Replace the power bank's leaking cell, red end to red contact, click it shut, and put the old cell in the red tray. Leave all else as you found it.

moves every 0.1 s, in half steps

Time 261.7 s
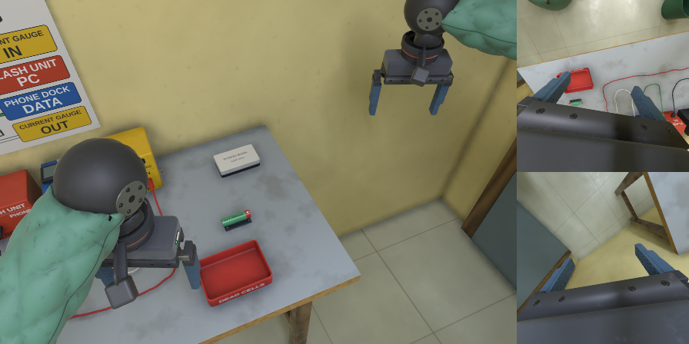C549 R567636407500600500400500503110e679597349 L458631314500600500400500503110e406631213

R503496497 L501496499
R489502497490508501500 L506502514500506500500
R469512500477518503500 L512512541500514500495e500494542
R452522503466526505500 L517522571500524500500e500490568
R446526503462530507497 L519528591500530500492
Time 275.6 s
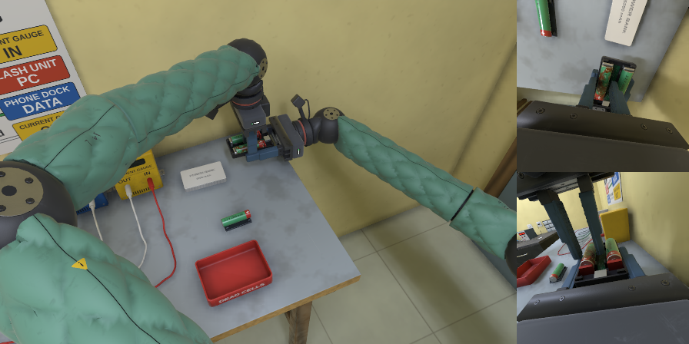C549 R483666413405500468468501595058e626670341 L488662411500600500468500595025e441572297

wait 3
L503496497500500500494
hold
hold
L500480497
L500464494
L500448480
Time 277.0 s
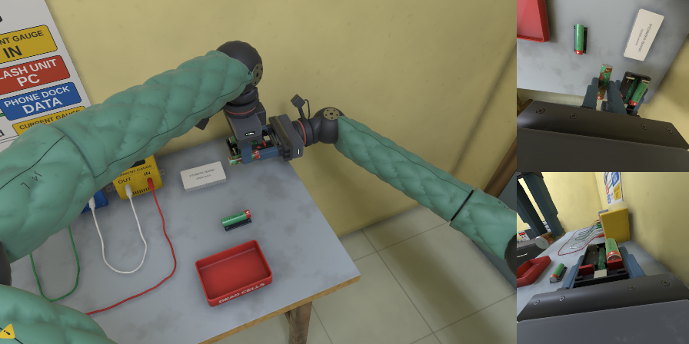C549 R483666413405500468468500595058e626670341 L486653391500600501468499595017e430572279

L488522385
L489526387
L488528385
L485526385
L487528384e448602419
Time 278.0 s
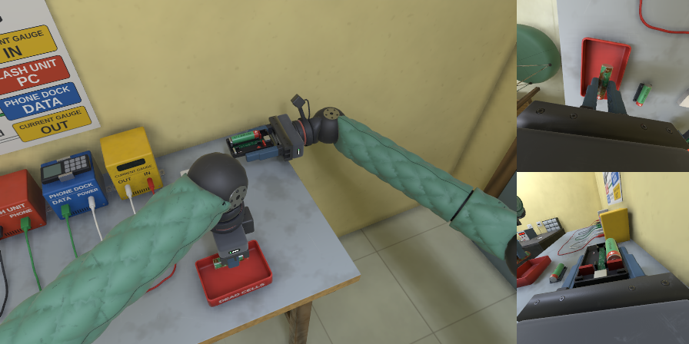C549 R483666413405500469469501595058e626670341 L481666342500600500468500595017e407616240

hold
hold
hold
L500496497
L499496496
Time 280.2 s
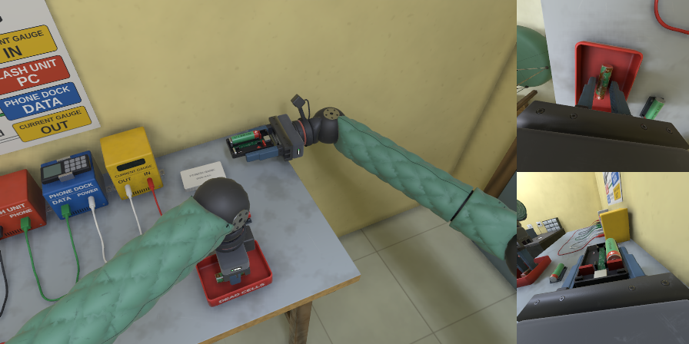C549 R483666413405500469469501595058e625670341 L480679341500600500468500595026e407619239

hold
hold
hold
L503470497
L501442501500498500504
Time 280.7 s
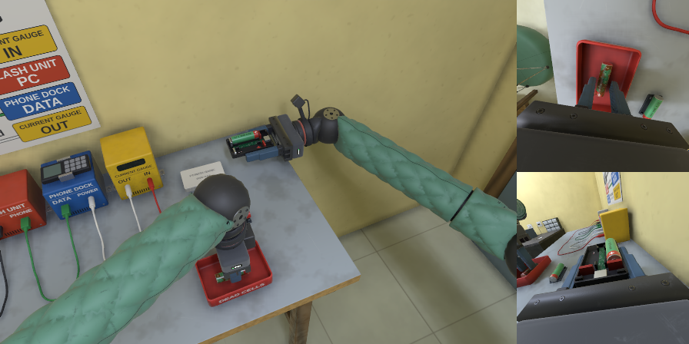C549 R483666413405500468468501595058e625670341 L481675341500600500468500595026e407618239

L503432525500496500500
L503442554500494500506e521400552
L504462583500494500500e535380578
L504484600500494500500e543384589
L502498607500494500500e553400602
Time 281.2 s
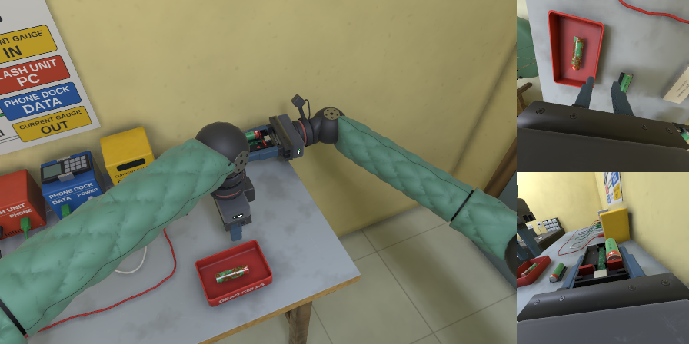C549 R483666414405500469469501595058e625670341 L481666360500600499463500593032e413594253

L502506602501494499504
L501520569
L501532533
L499524507
L500508500501500501500
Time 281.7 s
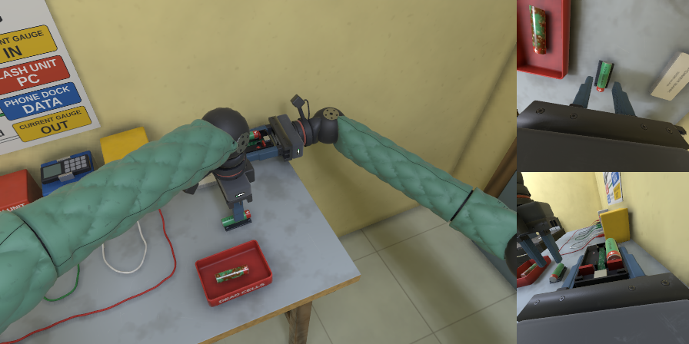C549 R483666413405500468468501595058e625670341 L480672373500600500461500592036e420585266

hold
hold
L501508499500500500495
L500520500
L500522500
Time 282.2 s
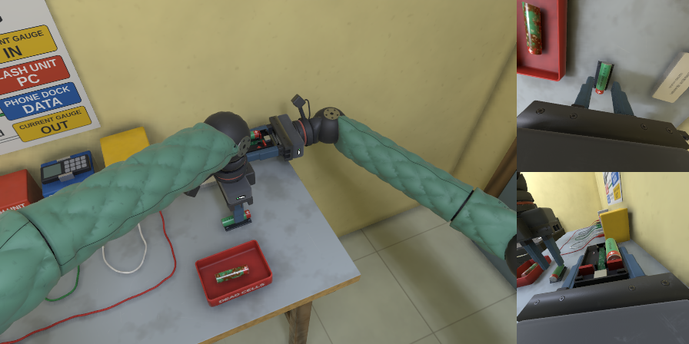C549 R483666413405500469469501595058e626670341 L480675374500600500461500592031e420585268

L501518499
L501514496
L501512496
L503506497
L501500499
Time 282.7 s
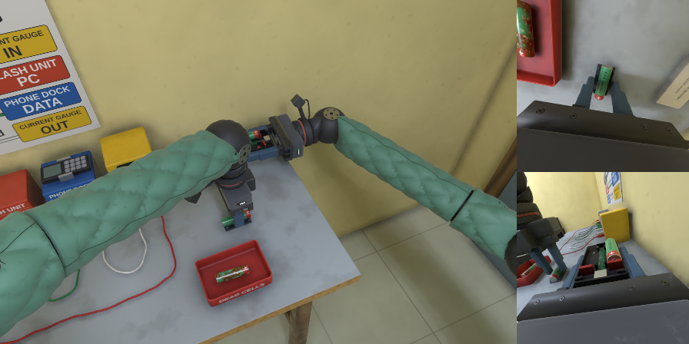C549 R483666413405500469469501595058e626670341 L480679374500600500461500592031e420586269

hold
L500496497500500500481
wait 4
L503496497500500500494
hold
hold
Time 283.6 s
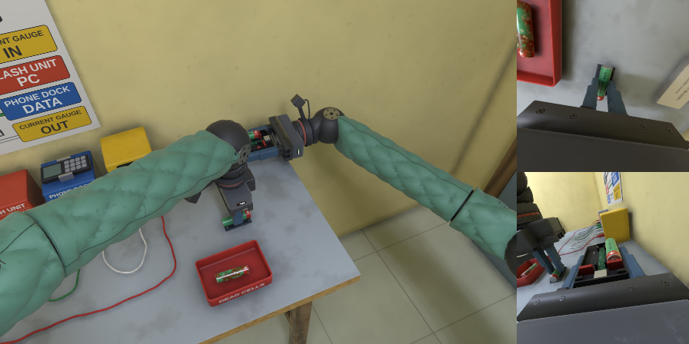C549 R483666413405500468468501595058e626670341 L480679374500600499461500592017e420586269

hold
L501476501
L503454506
L507428516501502501500
L508414526501504501500
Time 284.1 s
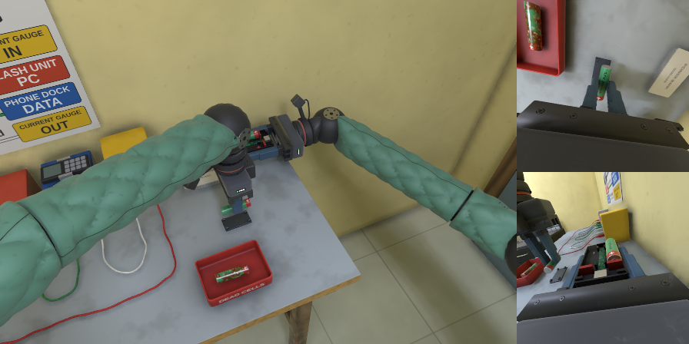C549 R483666413405500468468501595058e626670341 L481669376500600500462500593017e421583268

L511406540500504500500e528464534
L514410554500504500500e536462548
L518438572500504500500
L522462588500506500500
L525488596
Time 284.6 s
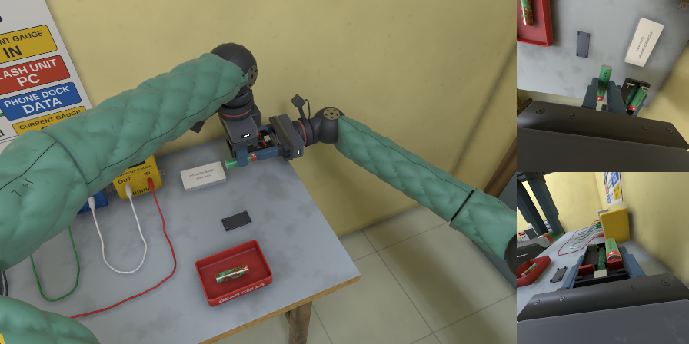C549 R483666414405500469469501595058e625670341 L485653395500600499466501594017e431572280

L523502595503504500500
L518506578
L514504557503502500500
L508500528
hold
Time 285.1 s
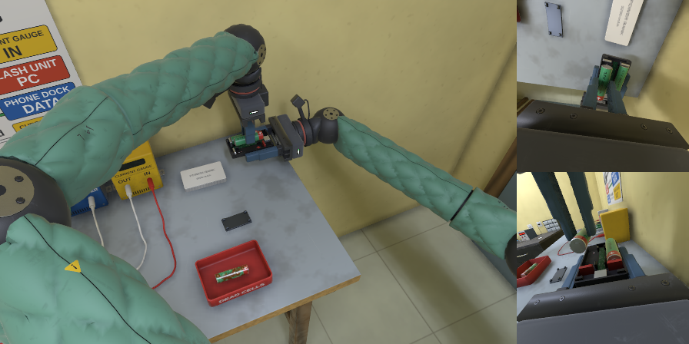C549 R483666413405500468468501595058e626670341 L488655410500600500468500595017e441570295

hold
hold
L501510499
L501522499
L500522497
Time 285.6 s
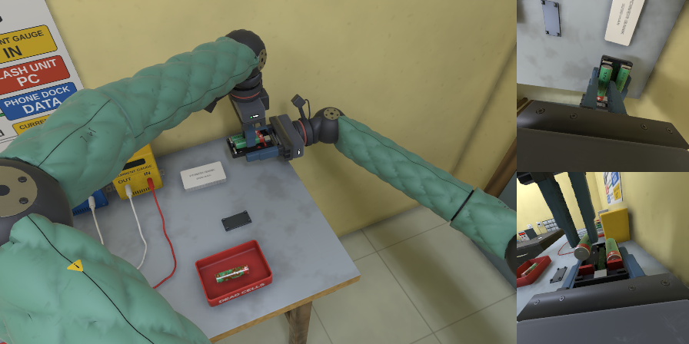C549 R483666414405500469469501595058e626670341 L488658410500600500468500595017e441570295

L500514497
L503512497
L503512497500500500510
L503506497500500500506
L500500497
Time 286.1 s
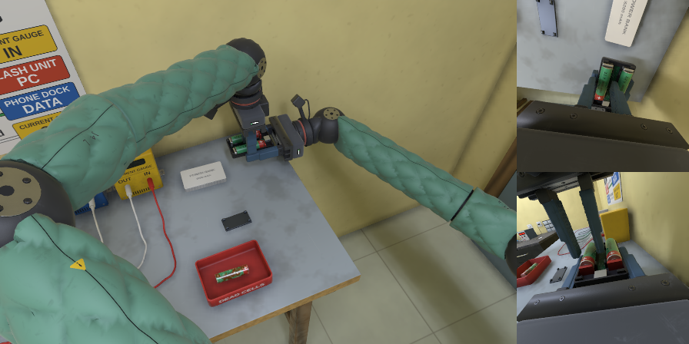C549 R483666413405500469469501595058e626670341 L488662410500600500468500595027e441572296

hold
hold
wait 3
L503474497500500500503
L496454496500500500518
L462454493
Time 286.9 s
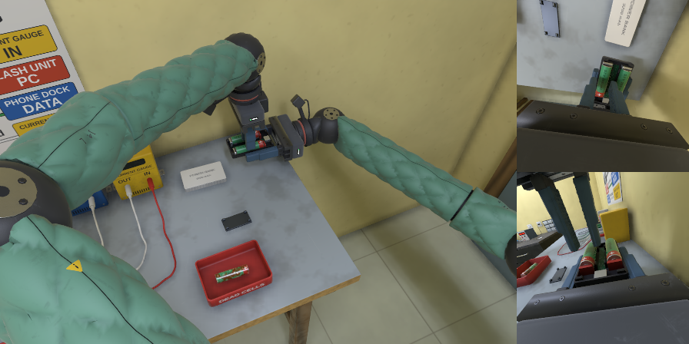C549 R483666413405500468468501595058e626670341 L487657410500600500468500595029e441571295

L424476485500500500528
L397498481
L394514481500500500516
L415546485
L445572490500500503507
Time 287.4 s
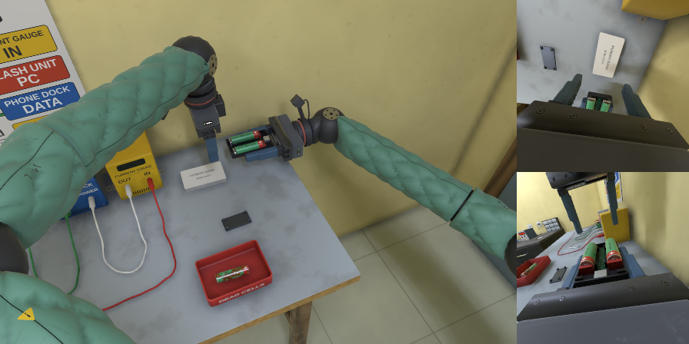C549 R483666413405500469469501595058e626670341 L465659406501600500468500595073e432577286

L469578491
L487556496
L496528496
L500506497
hold
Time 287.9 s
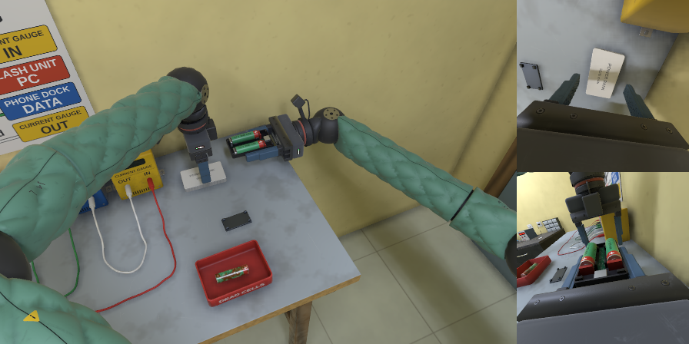C549 R483666413405500468468501595058e626670341 L460673405500600500468500595080e430581286

hold
L500516497500500500495
L499534496500502500500
L499542496
L500532497
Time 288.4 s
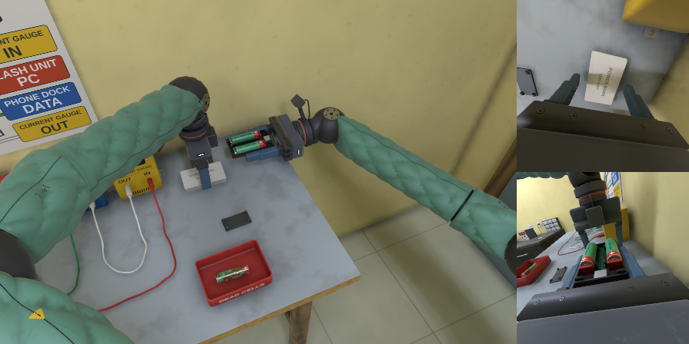C549 R483666413405500469469501595058e626670341 L460679405500600500469500595080e430583287

L501516499
L503502497
hold
L503494497500500500460
L501496499500500500460
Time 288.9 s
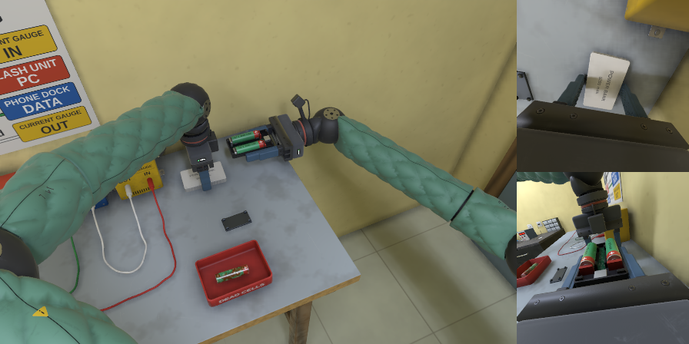C549 R483666413405500469469500595058e626670341 L460681405500600500469500595057e430584288

L501496499500500500460
L500496497500500500490
L500496497500500500490
L501496499500500500490
L503496497
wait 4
L501472499
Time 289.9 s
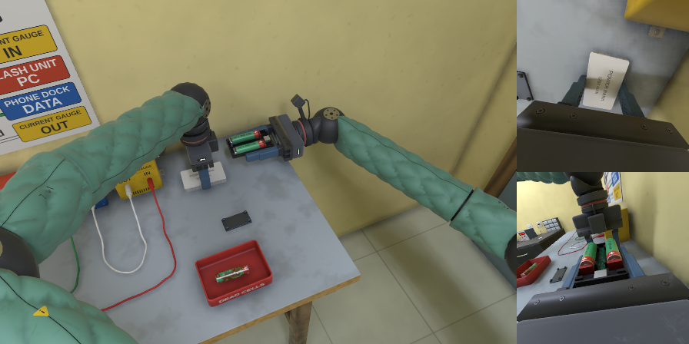C549 R483666413405500468468501595058e626670341 L460681405500600500469500595057e430584288

L501444499e504498504
L503414497
L504404496
L517398503
L534408509
